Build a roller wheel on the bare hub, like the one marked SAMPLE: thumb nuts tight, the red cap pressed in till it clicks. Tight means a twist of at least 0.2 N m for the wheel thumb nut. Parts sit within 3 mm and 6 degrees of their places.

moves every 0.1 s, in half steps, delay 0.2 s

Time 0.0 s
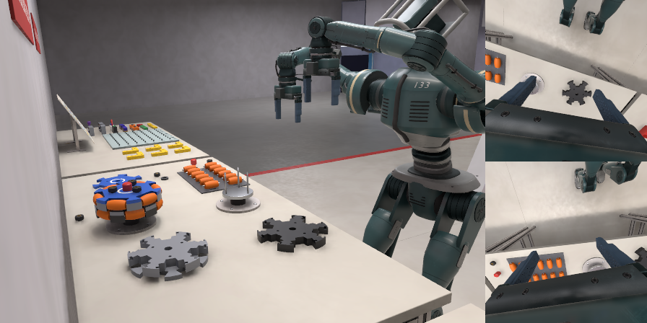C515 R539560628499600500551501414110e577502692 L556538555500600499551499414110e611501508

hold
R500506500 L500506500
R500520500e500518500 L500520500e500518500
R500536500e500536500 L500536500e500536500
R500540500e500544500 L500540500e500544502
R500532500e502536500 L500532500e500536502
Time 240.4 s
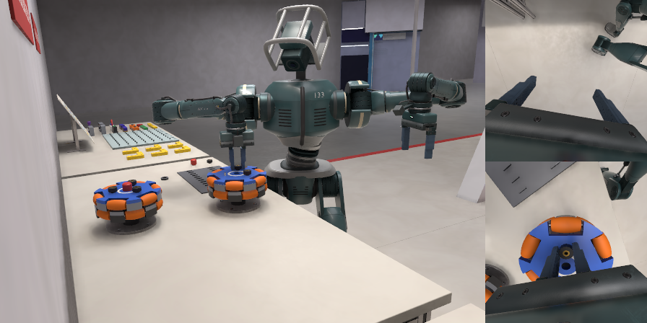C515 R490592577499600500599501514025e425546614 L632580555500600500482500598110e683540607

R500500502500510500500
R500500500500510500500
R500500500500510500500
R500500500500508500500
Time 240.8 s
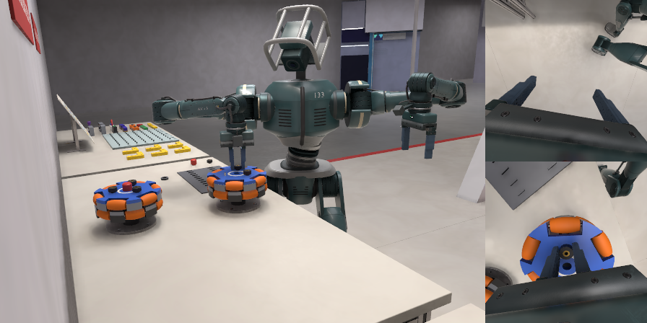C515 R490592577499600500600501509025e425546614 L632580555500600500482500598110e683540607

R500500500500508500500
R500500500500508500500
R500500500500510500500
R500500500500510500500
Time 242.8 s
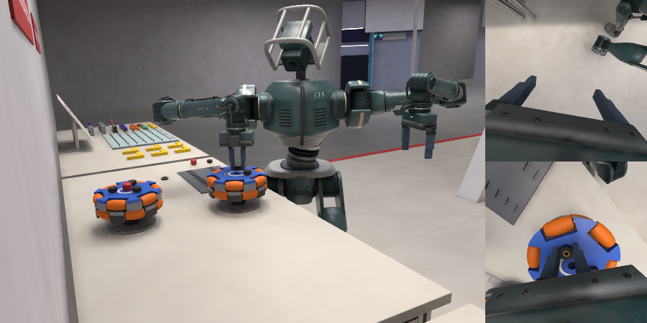C515 R490592577499600500598501483024e425546614 L632580555500600500482500598110e683540607

hold
R500500500500498500515
R500500500500498500512
hold
hold
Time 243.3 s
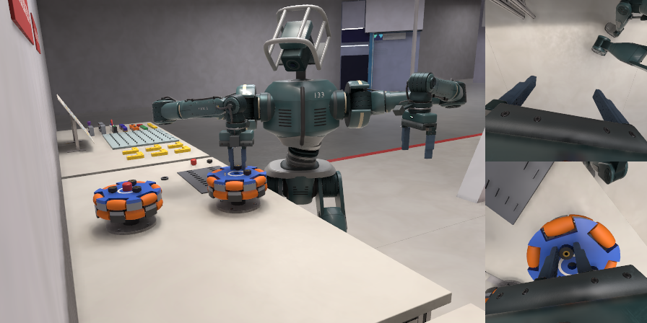C515 R490592577499600500599501483033e425546614 L632580555500600500482500598110e683540607

R500496500
R500484500
R500468500
R500452500
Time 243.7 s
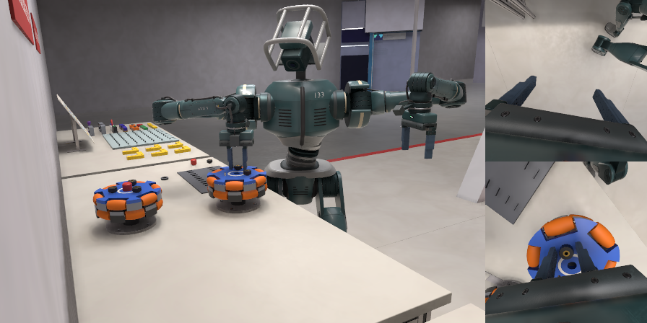C515 R490591577499600500599501484036e425546614 L632580555500600500482500598110e683540607

R500444500
R500454500
R500470500
R500486500500500498500
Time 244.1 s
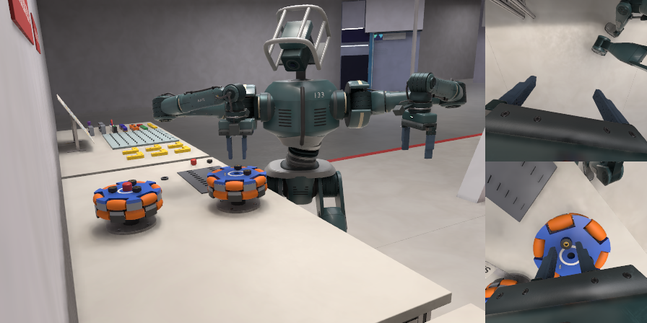C515 R490581577499600500599500484036e426543613 L632580555500600500482500598110e683540607

R500496500
R500500500
hold
hold
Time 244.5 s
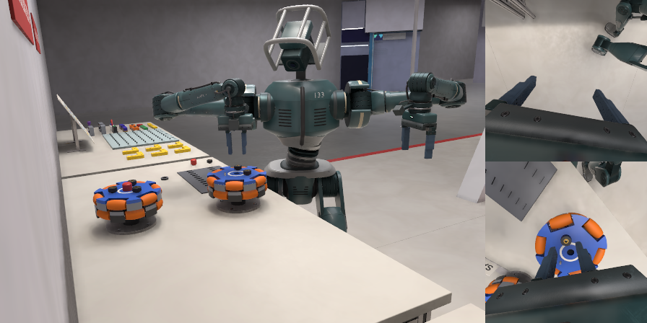C515 R490579577500600500599500484036e426542613 L632580555500600500482500598110e683540607

B501502495
B503505488
B505508480
B506510472
B508513464
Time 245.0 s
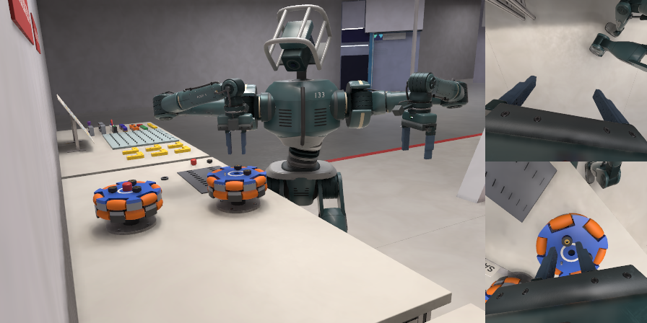C515 R490579578500600500598500482036e426542614 L631580553500600500485500599110e683540605

B510516456
B512519449
B513521443
B514523438
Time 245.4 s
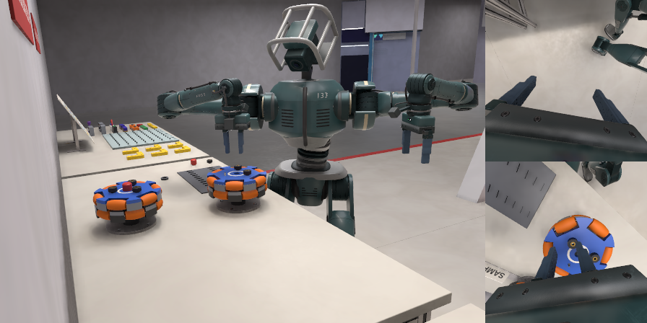C515 R487579581500600500596500471036e428542623 L624580540500600500496500600110e682540588

B516525432
B517527427
B518528423
B519529421
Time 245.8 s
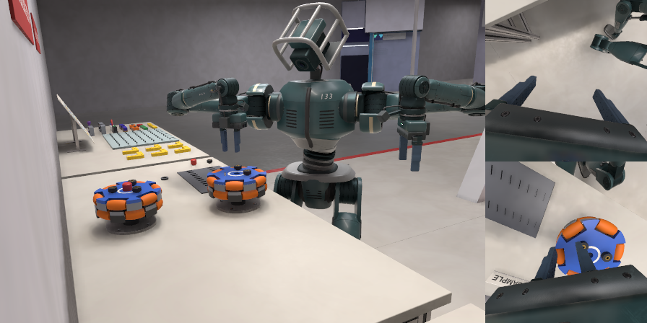C515 R484579588500600499588500453036e434542640 L611580522500600500515500599110e677540559

B520530418
B521531416
B521531415
B520531415
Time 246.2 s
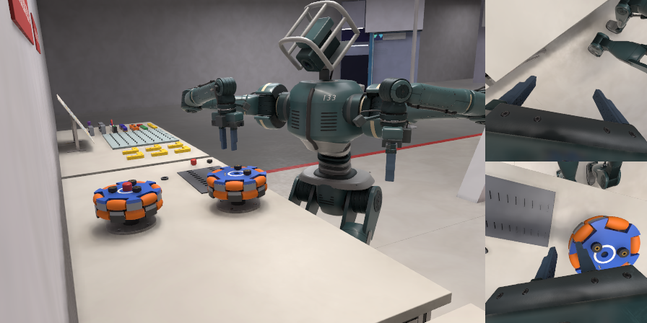C515 R482579597500600499575500433036e446542659 L590580502500600500538500593110e663540523

B520530416
B520530418
B519529420
B518528423
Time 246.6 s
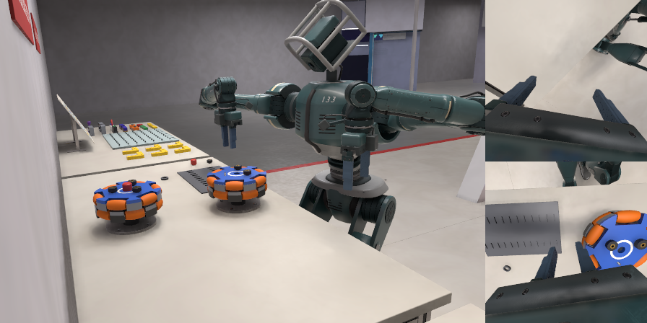C515 R483578606500600499556500417036e463542675 L563580488500600500560500580110e640540489

B518527427
B517525431
B515523436
B513521442
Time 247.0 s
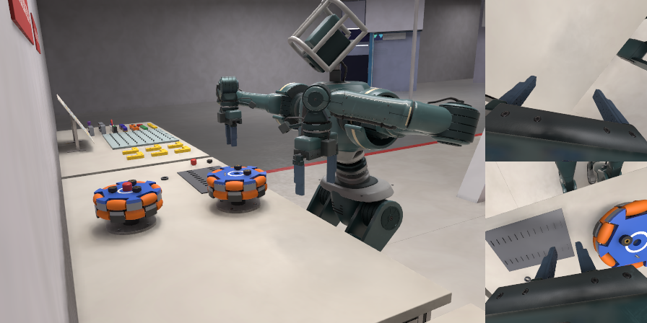C515 R485579614500600499536500407036e481542686 L537580481501600500576500565110e611540465

B511519449
B510517456
B508514463
B507511470
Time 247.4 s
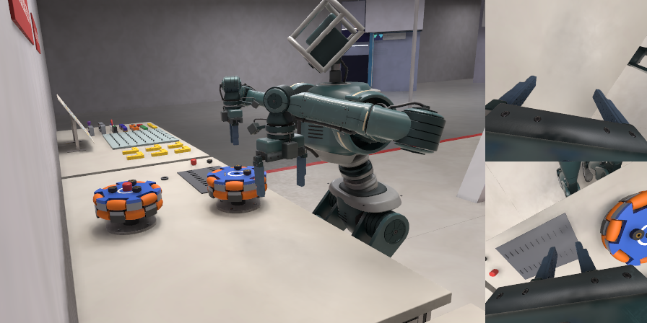C515 R488579620500600500520500402036e497542692 L517580479501600500586500551110e586540451

B505508478
B503505486
hold
hold
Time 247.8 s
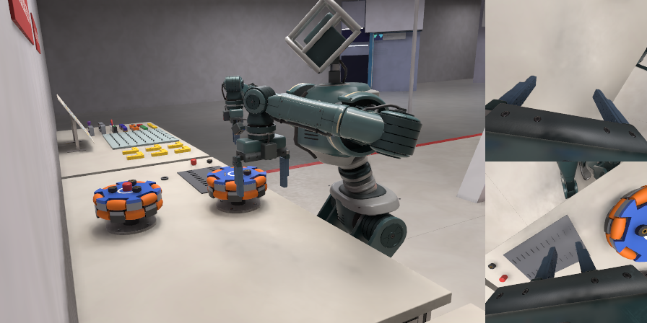C515 R489579622500600500512500401036e505542693 L507580480501600500590500544110e572540446

hold
hold
hold
R494506515500500500506
R485512537500496500500
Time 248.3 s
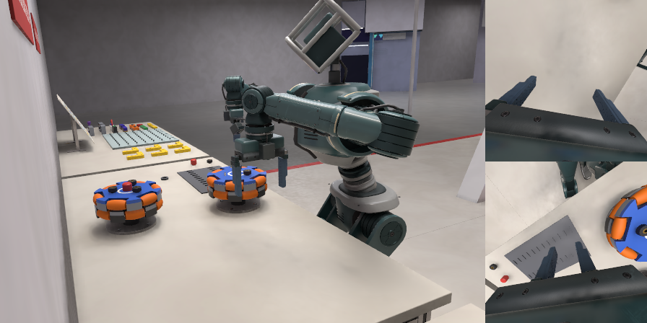C515 R489579622500600500511500401036e506542694 L506580480500600500590500544110e570540445

R474520565500472500500
R465526584500444500500
R460532595500428502500
R461532597500420502500
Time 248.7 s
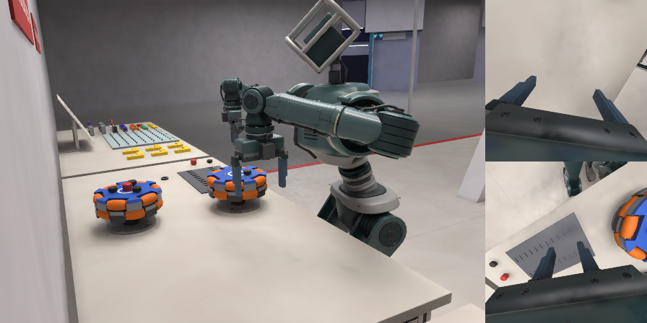C515 R486581630500600500519500402042e512544698 L506580480500600500590500544110e570540445

R462532595500416502500
R462532591500416502500
R461532589500416502500
R461530589500416502500
